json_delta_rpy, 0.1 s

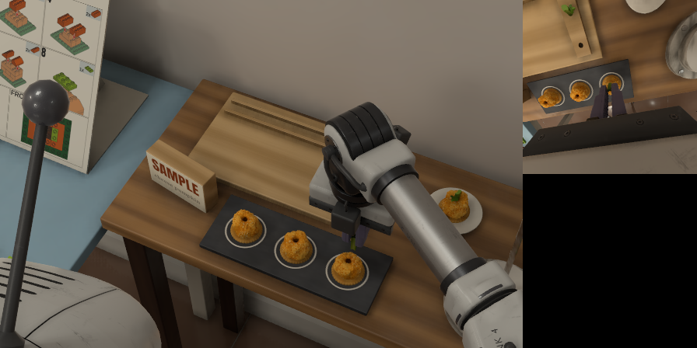R 683 25 862, 8 1 -100, 13 -99 0, 8. Camera 88 -256 1840, 50 36 -79, 56 -83 -3

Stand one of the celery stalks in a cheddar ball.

{"arm": {"position": {"x": -1.6, "y": -0.1, "z": -0.1}, "grip": 0.06}}
